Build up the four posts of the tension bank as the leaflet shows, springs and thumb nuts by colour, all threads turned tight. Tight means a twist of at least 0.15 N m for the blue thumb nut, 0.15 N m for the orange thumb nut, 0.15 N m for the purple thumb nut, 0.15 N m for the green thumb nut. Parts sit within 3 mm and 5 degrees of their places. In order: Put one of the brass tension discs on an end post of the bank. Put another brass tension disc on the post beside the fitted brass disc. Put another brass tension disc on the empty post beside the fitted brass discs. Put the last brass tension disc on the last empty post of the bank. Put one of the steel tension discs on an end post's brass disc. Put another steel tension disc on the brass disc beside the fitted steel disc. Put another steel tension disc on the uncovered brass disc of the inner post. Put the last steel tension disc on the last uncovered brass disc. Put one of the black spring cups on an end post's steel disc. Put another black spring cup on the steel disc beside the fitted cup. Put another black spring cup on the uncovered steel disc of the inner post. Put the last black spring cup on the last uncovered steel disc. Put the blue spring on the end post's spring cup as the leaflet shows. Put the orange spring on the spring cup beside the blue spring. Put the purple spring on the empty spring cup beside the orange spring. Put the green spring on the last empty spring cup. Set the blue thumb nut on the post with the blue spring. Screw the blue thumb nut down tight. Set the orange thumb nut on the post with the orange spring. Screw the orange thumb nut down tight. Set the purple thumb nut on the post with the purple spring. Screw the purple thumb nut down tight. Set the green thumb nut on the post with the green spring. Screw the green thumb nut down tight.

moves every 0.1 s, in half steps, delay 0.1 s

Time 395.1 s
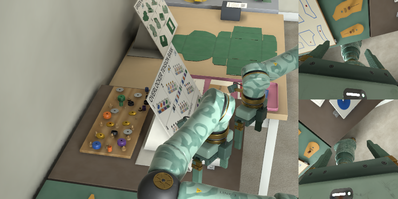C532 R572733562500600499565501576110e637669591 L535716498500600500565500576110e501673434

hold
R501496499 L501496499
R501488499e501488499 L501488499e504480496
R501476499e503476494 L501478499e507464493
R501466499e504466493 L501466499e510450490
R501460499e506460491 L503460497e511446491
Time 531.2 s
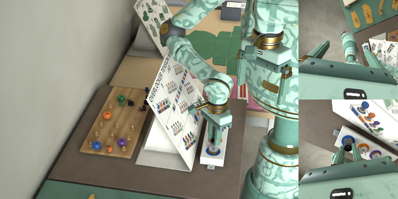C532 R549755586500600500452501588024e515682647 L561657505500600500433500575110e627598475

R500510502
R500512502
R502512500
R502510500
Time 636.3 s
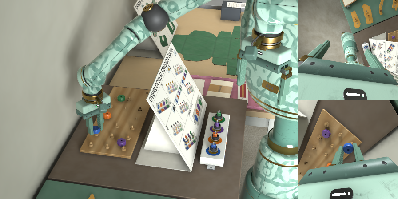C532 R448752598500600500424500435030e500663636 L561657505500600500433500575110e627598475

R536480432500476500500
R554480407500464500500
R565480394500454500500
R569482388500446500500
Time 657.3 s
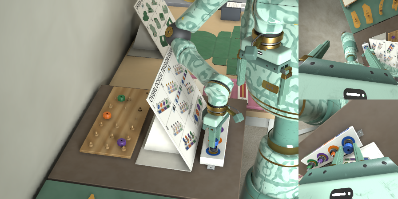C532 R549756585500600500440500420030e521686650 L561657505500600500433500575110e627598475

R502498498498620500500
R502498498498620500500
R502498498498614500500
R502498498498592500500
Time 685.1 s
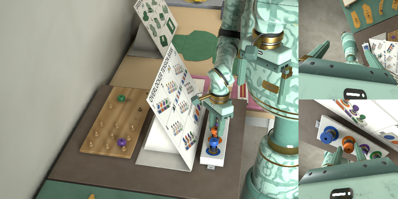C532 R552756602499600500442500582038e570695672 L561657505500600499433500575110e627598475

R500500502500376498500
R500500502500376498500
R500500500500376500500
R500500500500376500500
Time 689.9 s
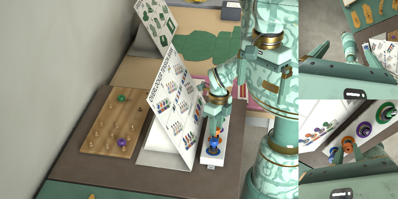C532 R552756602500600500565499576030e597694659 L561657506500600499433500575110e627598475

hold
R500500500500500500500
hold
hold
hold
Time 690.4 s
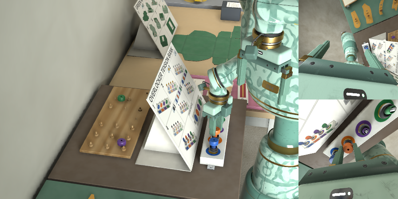C532 R552756602500600501567499574030e598694658 L561657505500600500433500575110e627598475

R500498498500458500510
R500498496498418500508e437508544
R498498498498400500500
R500500502500400500500
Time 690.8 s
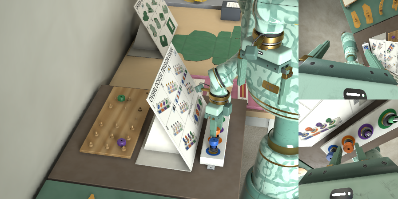C532 R552756602500600500536500593038e588695664 L561657505500600500433500575110e627598475

R502500502500400500500e413500541
R502500502500400500500
R500500502500402498500
R500500500500402498500
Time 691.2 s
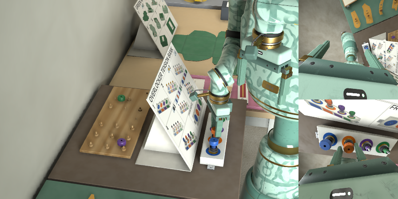C532 R552756602499600500473500596038e575695670 L561657505500600500433500575110e627598475

R500500500500402498500
R500500502500408500500
R500500502500440500500
hold
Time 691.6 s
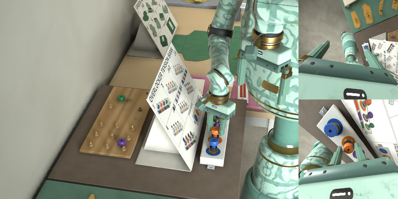C532 R552756602499600500414499551038e557693674 L561657505500600499433500575110e627598475

hold
hold
R502498500500524500483
R500498500500546500500e526504498
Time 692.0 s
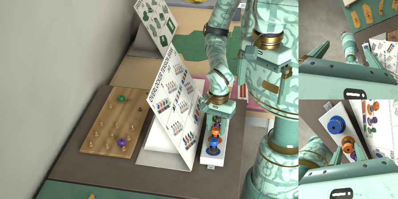C532 R552756602500600500412500548038e557693674 L561657505500600499433500575110e627598475

R502498500500556500500
R502498500500556500500
R502498498500558500500
R502498498500556500500
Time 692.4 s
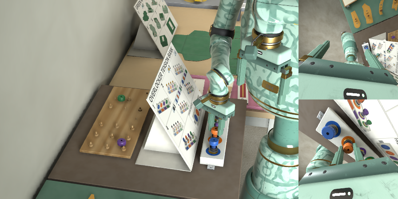C532 R552756602500600500434500575030e563694673 L561657506500600499433500575110e627598475

R500500500500488500500
hold
hold
hold
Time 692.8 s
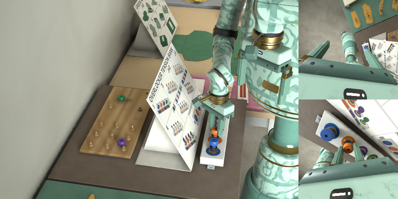C532 R552756602500600500438500579030e565694673 L561657506500600499433500575110e627598475

hold
R500500500500522500500
R500500500500542500500
R500500500500534500500
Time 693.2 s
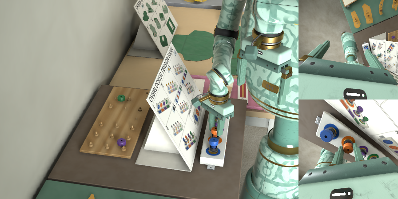C532 R552756602500600500446500584031e566694672 L561657506500600499433500575110e627598475

hold
R502500500500504500500
hold
R502500500500502500510
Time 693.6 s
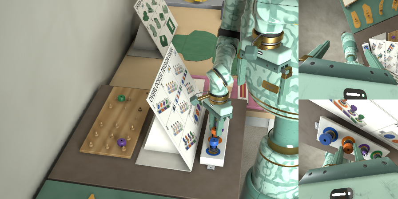C532 R552756602500600500455500589030e570694672 L561657505500600499433500575110e627598475

R502500500500502500507
hold
hold
R500496500
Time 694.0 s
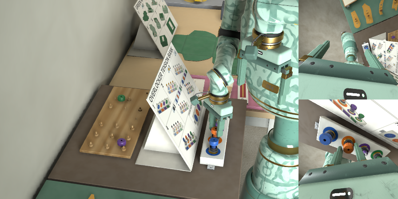C532 R552756602500600500456500590037e570694672 L561657505500600500433500575110e627598475

R498480496500498500500
R493464488500492500500
R478458461500480500500e482518461
R460460431500468500500e464530428
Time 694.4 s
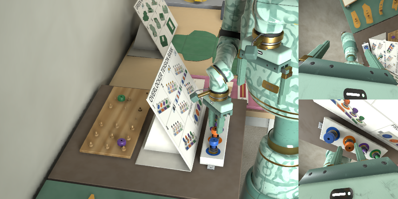C532 R551751600500600500452500588037e570695671 L561657506500600499433500575110e627598475

R446466407502454500500e448534401
R436470392502440500500
R433472388500430502500
R431474388500424500500
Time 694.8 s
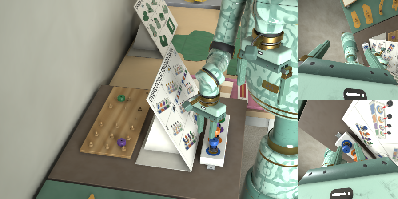C532 R539744580500600501424500565037e560701652 L561657505500600499433500575110e627598475

R429478389500418500500
R424480391500414500500
R420482393498410500500
R416486399498408500500
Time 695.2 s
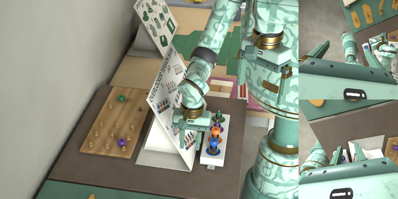C532 R522740554500600501400500501037e537695623 L561657505500600499433500575110e627598475

R405494412500406500500
R396502430500404500500
R392514467498406500500
R391526507498410500500
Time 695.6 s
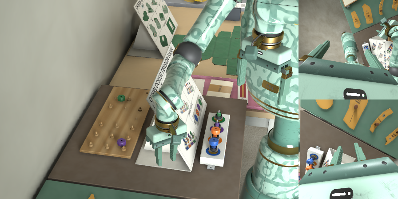C532 R504739540500600502417501445037e526685610 L561657505500600499433500575110e627598475

R391534545498410500500
R393536572498406500500
R406534594498406500500
R425528610500408500500
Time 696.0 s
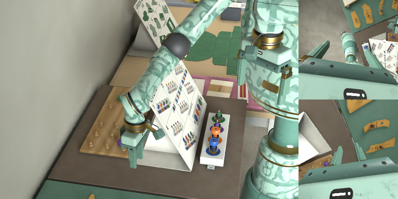C532 R482746549500600501469501405037e516678611 L561657505500600499433500575110e627598475

R449524621500412500500
R466522628500416500500
R478526633500422500500
R484530631500430498500
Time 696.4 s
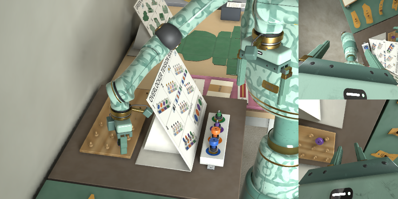C532 R471752578499600500536500407037e510678636 L561657505500600500433500575110e627598475

R489536622500440498500
R494540604500450498500
R496540572500466500500
R498536540500480500500
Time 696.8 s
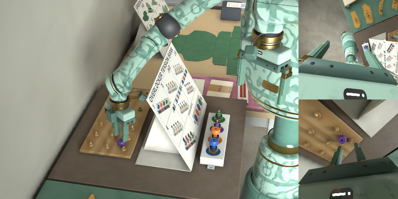C532 R470759598500600500565500424037e511677650 L561657506500600500433500575110e627598475

R499522516500490500500
hold
hold
hold
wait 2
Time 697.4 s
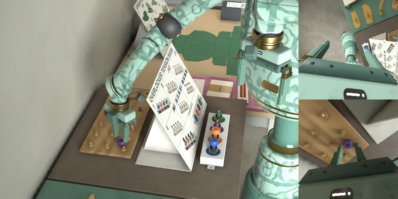C532 R469763602500600500570500429037e512677652 L561657506500600499433500575110e627598475

Re492492502
Re482480503
Re478474503
Re476472501
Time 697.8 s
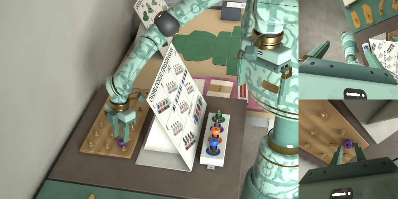C532 R469762601500600500570500429037e510676652 L561657505500600499433500575110e627598475

Re476470499
Re480472497
R500498502
hold
